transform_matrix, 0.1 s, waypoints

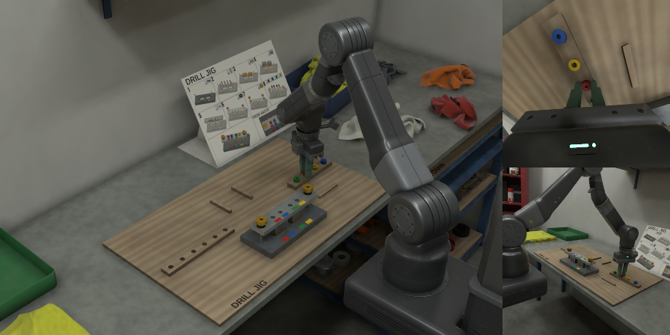R 558 -220 40, 0 0 -100, -94 34 0, 17. Base. Camera -458 1136 1163, 56 -62 -55, -74 -68 0
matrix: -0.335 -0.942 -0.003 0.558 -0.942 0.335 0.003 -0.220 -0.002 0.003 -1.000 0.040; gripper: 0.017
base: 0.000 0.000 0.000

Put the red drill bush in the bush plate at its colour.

matrix: -0.339 -0.941 -0.001 0.558 -0.941 0.339 0.000 -0.220 0.000 0.000 -1.000 0.052; gripper: 0.000
base: 0.000 0.000 -0.001
